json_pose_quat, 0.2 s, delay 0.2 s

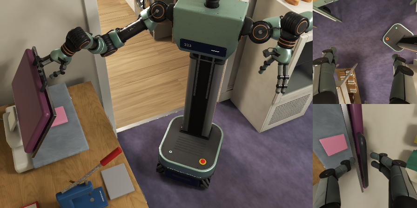R 553 -599 425, 39 -63 -68, 47 -50 73, 35, tips 0 -31 145, 12 20 145, -12 22 145. L 328 322 488, 25 -6 -97, -82 -54 -18, 126, tips 0 75 145, 12 -74 147, -12 -74 147. Camera 1322 197 1301, -64 -23 -73, -35 94 1
{"right": {"position": [0.553, -0.599, 0.425], "rotation": [0.393, 0.861, 0.311, 0.083], "gripper": 0.035, "thumb": [0.000, -0.031, 0.145], "index": [0.012, 0.020, 0.145], "middle": [-0.012, 0.022, 0.145]}, "left": {"position": [0.328, 0.322, 0.488], "rotation": [0.036, -0.869, 0.477, -0.127], "gripper": 0.126, "thumb": [0.000, 0.075, 0.145], "index": [0.012, -0.074, 0.147], "middle": [-0.012, -0.074, 0.147]}}

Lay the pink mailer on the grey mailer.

{"right": {"position": [0.518, -0.557, 0.398], "rotation": [0.407, 0.881, 0.171, 0.169], "gripper": 0.119, "thumb": [0.000, -0.074, 0.145], "index": [0.012, 0.068, 0.147], "middle": [-0.012, 0.066, 0.147]}, "left": {"position": [0.328, 0.323, 0.487]}}
